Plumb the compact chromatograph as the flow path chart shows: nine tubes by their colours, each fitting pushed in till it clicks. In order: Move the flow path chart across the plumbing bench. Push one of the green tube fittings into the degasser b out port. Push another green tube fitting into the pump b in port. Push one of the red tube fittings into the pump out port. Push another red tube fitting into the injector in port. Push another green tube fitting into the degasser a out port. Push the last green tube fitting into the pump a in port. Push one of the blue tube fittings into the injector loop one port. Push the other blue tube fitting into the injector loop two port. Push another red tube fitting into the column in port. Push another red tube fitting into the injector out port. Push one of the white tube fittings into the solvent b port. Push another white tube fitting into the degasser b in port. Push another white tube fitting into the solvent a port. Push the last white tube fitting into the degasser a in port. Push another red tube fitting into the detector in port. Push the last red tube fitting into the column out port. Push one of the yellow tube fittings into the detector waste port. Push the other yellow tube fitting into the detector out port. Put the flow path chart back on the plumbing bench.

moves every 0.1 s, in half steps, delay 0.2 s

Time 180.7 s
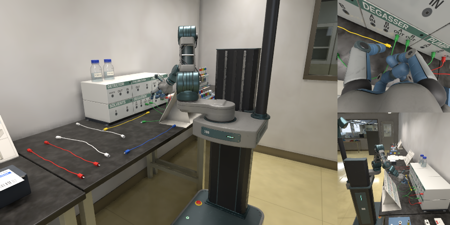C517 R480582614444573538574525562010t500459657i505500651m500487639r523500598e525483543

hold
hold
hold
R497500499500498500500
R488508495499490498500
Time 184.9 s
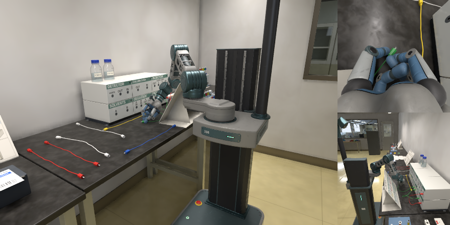C517 R460611575448571453460527587000t500473661i505500651m500487639r523500598e516506579

hold
hold
R500480504500504500500t500529484
R504454512500508500500
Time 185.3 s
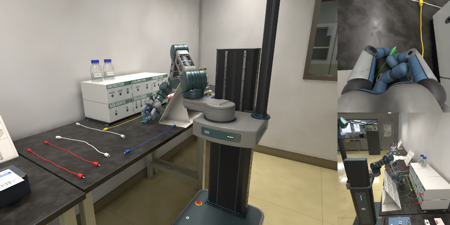C517 R460611575448571453459527587000t500474660i505500651m500488639r523500598e516506579

R514434526500514500500
R525428546500522500500
R531430565500530500500
R535436574500532500500
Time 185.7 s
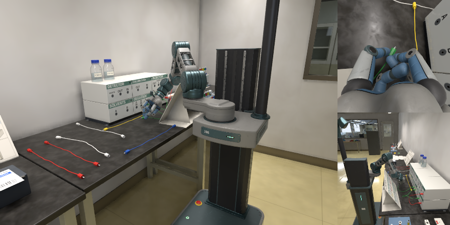C517 R461601579444571458466527590000t500474660i506500651m500488639r523500598e521498575

R539446581500534500500
R542456586500536500500
R544468590501536502500
R545480592501536502500
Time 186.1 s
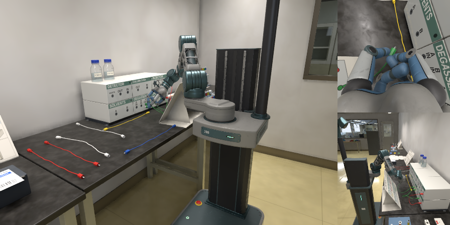C517 R469588596436572472489527596000t500474660i506500651m500488639r523500598e530493573

R546490594500534500500
R546496594500534500500
R546500594500536500500
R543506593502536499500
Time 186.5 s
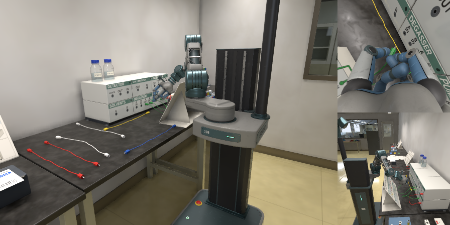C517 R478585616431572489513527595000t500474660i506500651m500488639r523500598e538494576

R540514592502536499500
R535522590503536501500
R525532584503534501500
R511542576502530499500
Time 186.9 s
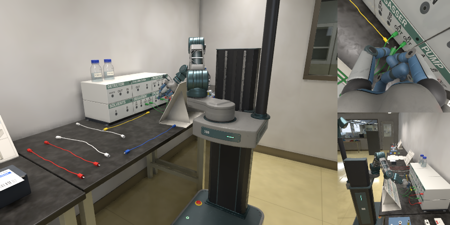C517 R486586636431572507537527589000t500474660i506500651m500488639r523500598e542498581

R492546557502522499500
R481540537502512499500
R483524516
hold
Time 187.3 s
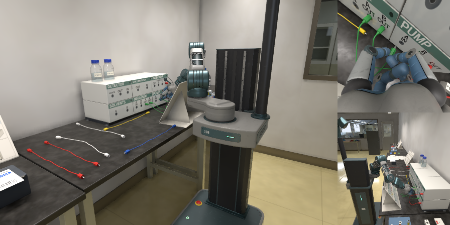C517 R487595651433572520553527580000t500474660i506500651m500488639r523500598e541506587

hold
hold
R500500500500502500500
hold
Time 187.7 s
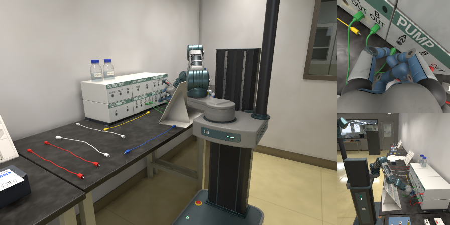C517 R486597652434572521554526580000t500474660i506500651m500488639r523500598e540507587

R500500500500500500500
R498500501500502500500
R493500504499508498500
R488500504499510498500
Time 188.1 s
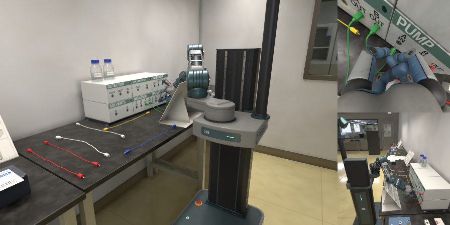C517 R486597652434572522555526580000t500474660i506500651m500488639r523500598e540506587

R485500506499508498500
R489500508499506498500
R490500507
R489498506
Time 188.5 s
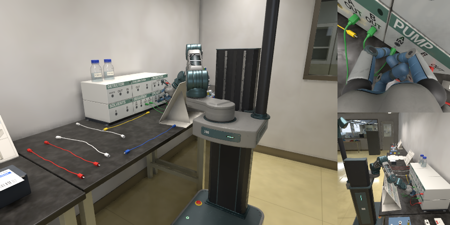C517 R483597653436573525560526576000t500474660i506500651m500488639r523500598e537506586

R492498506
R494498506
hold
hold
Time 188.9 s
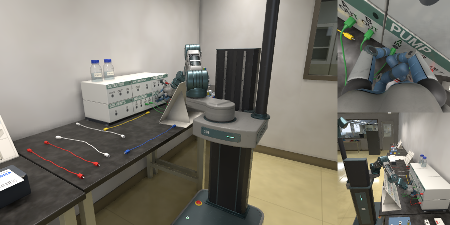C517 R482597654437573525560526575000t500474660i505500651m500488639r523500598e536506586

hold
R494498506
R491496509
R490496510
R487496509
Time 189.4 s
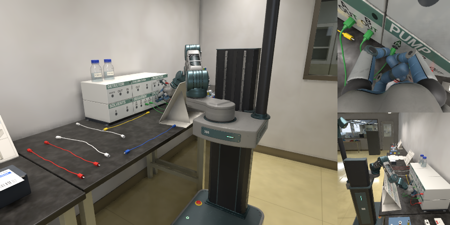C517 R482597655437573525560526575000t500475659i505500651m500488639r523500598e536507586

R487496509
R486496512
hold
hold
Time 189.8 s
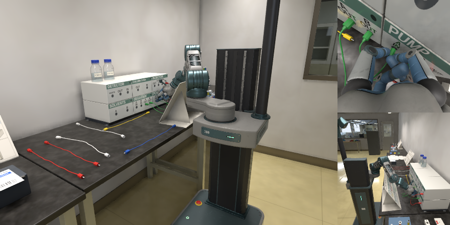C517 R481597655437574524560526575000t500475659i505500651m500487639r523500598e535507587

R489498506504506503500
R490500503504508503500
R492500502503510501500
R494498501503510501500
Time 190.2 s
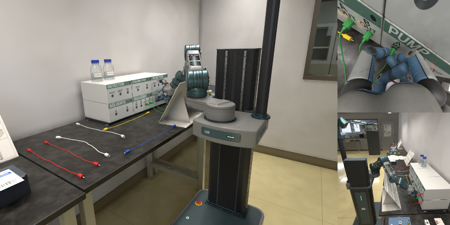C517 R481597655437573526561526574000t500474659i505500651m500487639r523500598e535506586

R493498504
R492498506
R490498510
R488498511
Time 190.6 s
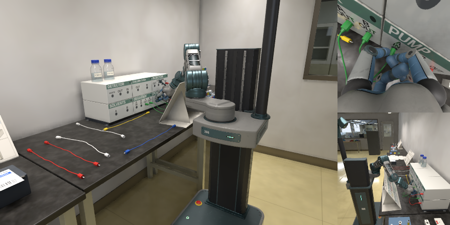C517 R481597655438573529564526572000t500475659i505500651m500488639r523500598e534505584

hold
R488498511
hold
hold
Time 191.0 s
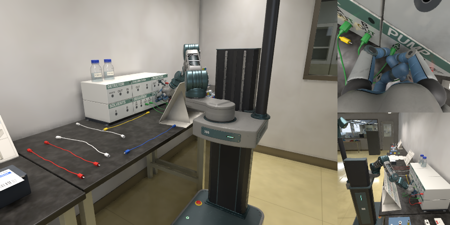C517 R480597655438573529564526572000t500475659i505500651m500487639r523500598e534506585

R498498501
R503498496500500500500
R504500495
hold
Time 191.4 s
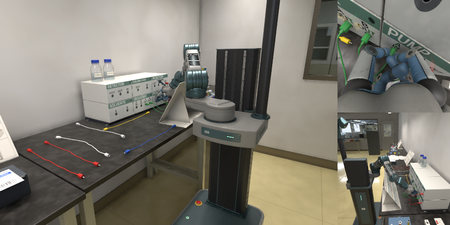C517 R480597655438573529564526572000t500475659i506500651m500488639r523500598e534505585

hold
Rt500486498i485500489
Rt500490496
Rt500490496
Rt500485499
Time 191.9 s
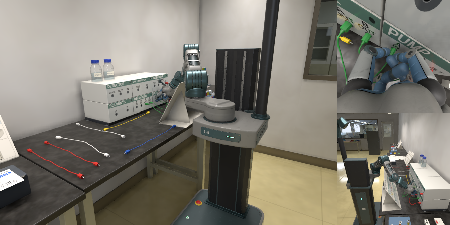C517 R481597655438573529564526572000t500470658i505500651m500488639r523500598e534505584

Rt500491501
Rt500497502
hold
hold
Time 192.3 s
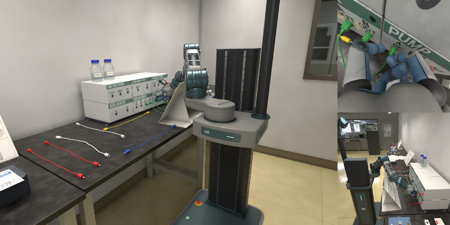C517 R481597655438573529564526572013t500456656i505500651m500487639r523500598e534505584

Rt500501500
Rt500501500
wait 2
R511482492
R524462481e517464482
R533442464
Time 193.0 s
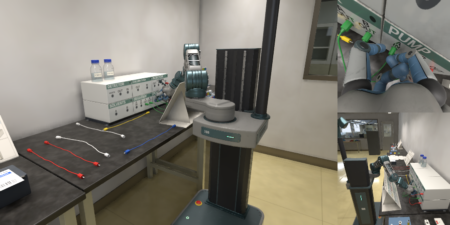C517 R481597654438573529564526572010t500459657i505500651m500487639r523500598e535504584

R538432452
R536424440
R534420432
R533422430
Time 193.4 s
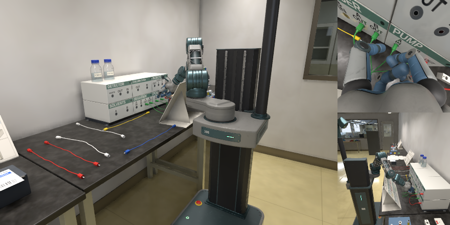C517 R488584647438573529564526572010t500459657i505500651m500487639r523500598e539492573

R532426433
R526440447
R520456462
R511476478
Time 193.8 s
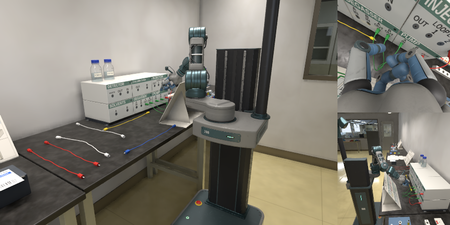C517 R495568633438573530564525572010t500459657i505500651m500487639r523500598e540482556

hold
hold
hold
B504500500
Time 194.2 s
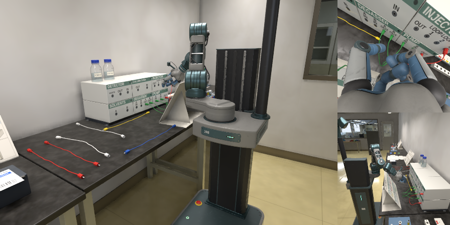C517 R497564629438573529564526572010t500459657i505500651m500487639r523500598e540480553

B516500499
B532500497
B544500495
B547500494
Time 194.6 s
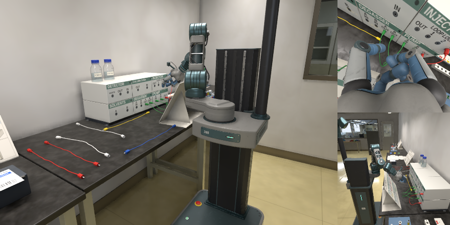C517 R495564626438573529564526572010t500459657i505500651m500487639r523500598e537480548

B543500494
B532500496
B516500498
hold
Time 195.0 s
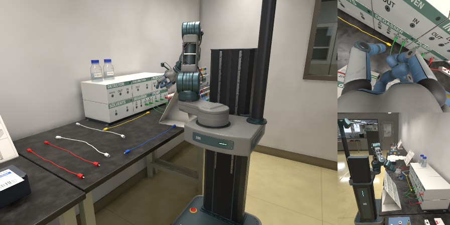C517 R486564610439573530565526571010t500459657i505500651m500487639r523500598e527480533

hold
hold
hold
hold
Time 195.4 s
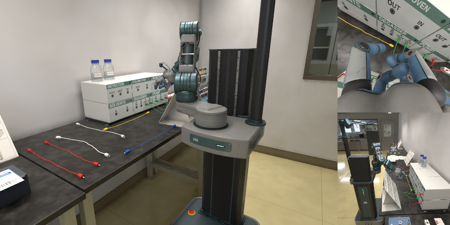C517 R485564609439573530566526571010t500459657i505500651m500487639r523500598e526480532

hold
hold
R499500498
R492504493500496500500
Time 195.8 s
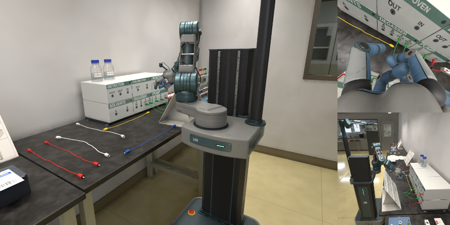C517 R485564609439573530566526571010t500459657i505500651m500487639r523500598e526480532

R479512482499490498500
R460520465500482496500
R443528447501474493500e466506492
R426536429500468491500e455510489
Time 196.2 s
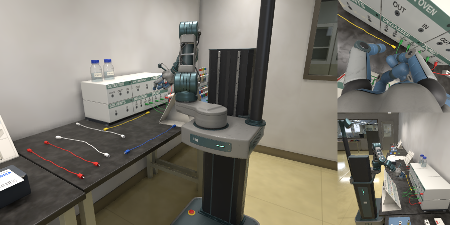C517 R481567605438574525561525575010t500459657i505500651m500487639r523500598e525480532

R415544410498460492500e452510488
R411550391498452492500e447512484
R410554372498446492500e442514478
R410556353499442494500e439516470
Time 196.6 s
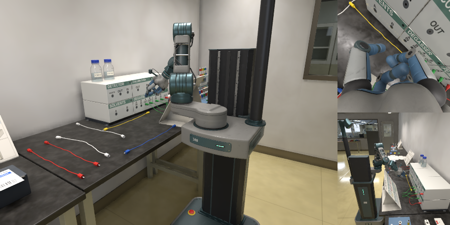C517 R464576586437578507538523589010t500459657i505500651m500487639r523500598e515483530

R419554339500438496500e440518467
R430552326498434497500e442516462
R442550319496432497500e443518456
R459548317496434500500e449520451
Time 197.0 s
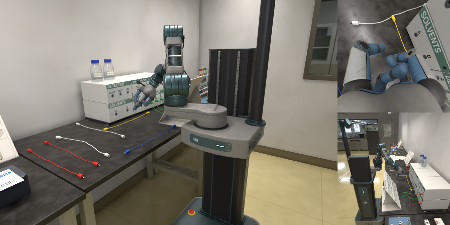C517 R448587552443580479496522597010t500459657i505500651m500487639r523500598e502486522

R476542318497436502500e453524446
R489536325495438503500e460518445
R502530336493442504500e465520451
R512524353491446505500e474518453
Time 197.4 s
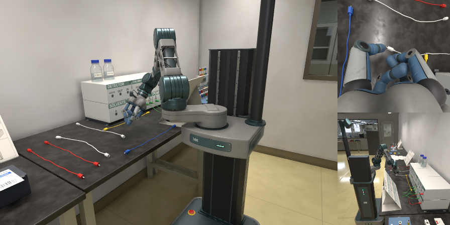C517 R442596513458578454452524584010t500459657i505500651m500487639r523500598e493490511

R520520372492454507500e481516458
R523516393493462504500e484514463
R522512417493468504500e490512469
R519508439495476503500
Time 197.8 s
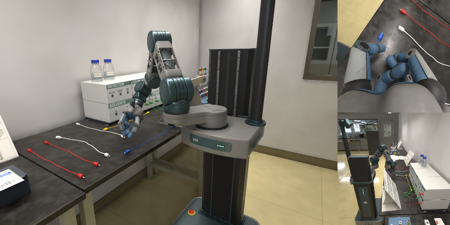C517 R447601485474574438426526562010t500459657i505500651m500487639r523500598e489493502

R511504462497486502500
R505502484
hold
hold
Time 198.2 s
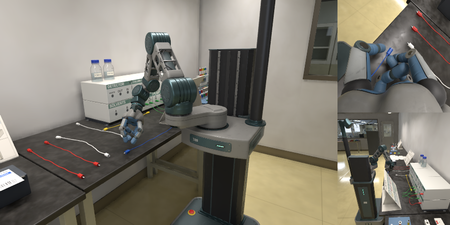C517 R450602475480572433419526552010t500459657i505500651m500487639r523500598e488495499

R498516492500498500500
R495532482
R495538482
R499532489
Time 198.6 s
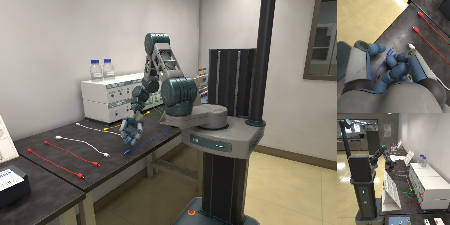C517 R449605474481572433418526551010t500459657i505500651m500487639r523500598e486497500

R500526496
R499520498
R500512500
hold
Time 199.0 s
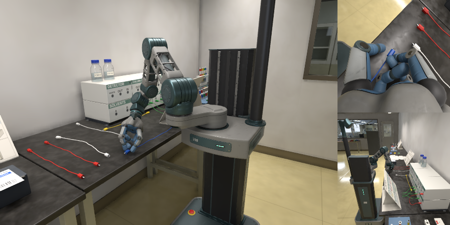C517 R449611472481572433418526551010t500459657i505500651m500487639r523500598e484501502

hold
hold
hold
Rt500514500
